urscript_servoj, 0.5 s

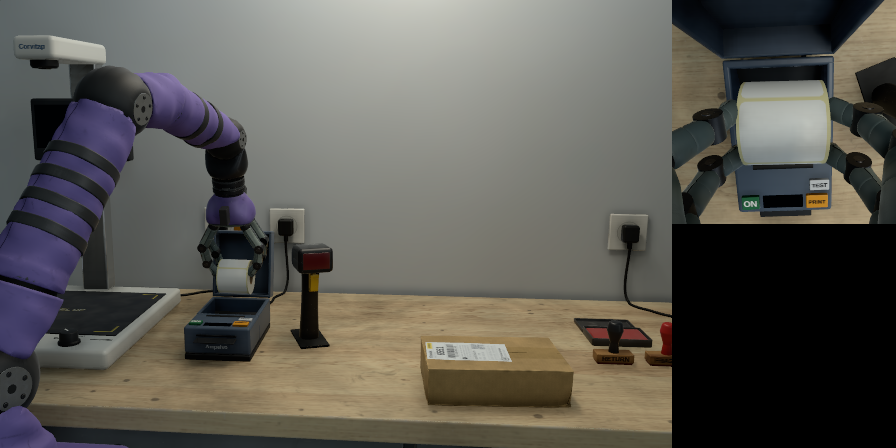R joints -62 29 17 80 -6 61 80, 214 561 1044, 0 20 -98, 100 -2 0, 54, tips 18 -35 146, 18 35 146, -18 35 146, -18 -35 146. Torso joints 494. Camera 528 -690 1357, -9 98 -18, 100 9 0
servoj([-1.0802, 0.4998, 0.2976, 1.3918, -0.1068, 1.0684, 1.3882])
rq_move(146)
set_thumb([0.018, -0.035, 0.146])
set_index([0.018, 0.035, 0.146])
set_middle([-0.018, 0.035, 0.146])
set_ring([-0.018, -0.035, 0.146])
set_torso([0.494])

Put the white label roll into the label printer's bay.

servoj([-1.0756, 0.5031, 0.2999, 1.4621, -0.1090, 0.9954, 1.3747])
rq_move(176)
set_thumb([0.018, -0.016, 0.141])
set_index([0.018, 0.007, 0.139])
set_middle([-0.018, 0.007, 0.139])
set_ring([-0.018, -0.008, 0.139])
